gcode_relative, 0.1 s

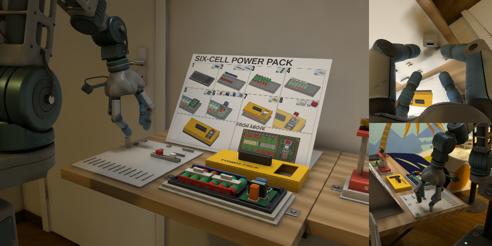R 573 -138 870, 13 -21 -97, 97 -19 17, 54, tips 0 -36 158, 36 0 158, 0 36 157, -36 0 157. Base. Camera -248 -485 1095, 94 23 -24, 24 -97 2

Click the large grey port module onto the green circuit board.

G91 G1 X0.7 Y-0.5 Z-8.0 A0.2 B-0.4 C-0.6 S53.7
